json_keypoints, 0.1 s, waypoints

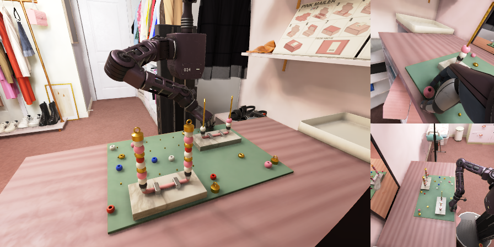R 342 -21 21, -20 37 -91, 87 49 1, 21, tips 13 15 105, 13 63 105, 5 36 62, -8 34 55, -18 33 50. Base. Camera 992 -435 370, -83 38 -41, 41 91 1
{"arm": {"points": [365.6, -65.1, 129.4, 323.6, -30.9, 20.4, 359.6, -10.7, 20.7], "thumb": [12.5, 15.5, 104.8], "index": [12.5, 62.5, 105.1], "middle": [5.4, 36.3, 62.0], "ring": [-8.4, 33.6, 55.5], "little": [-18.1, 32.6, 50.2]}, "base": [0.0, 0.0, 0.000]}

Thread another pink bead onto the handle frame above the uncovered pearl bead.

{"arm": {"points": [365.7, -65.3, 129.6, 327.1, -29.1, 20.6, 356.2, -12.8, 20.8], "thumb": [12.5, 21.4, 104.8], "index": [12.5, 58.6, 105.1], "middle": [5.4, 36.2, 62.0], "ring": [-8.4, 34.1, 54.9], "little": [-17.9, 32.6, 50.3]}, "base": [-0.4, 0.2, 0.000]}
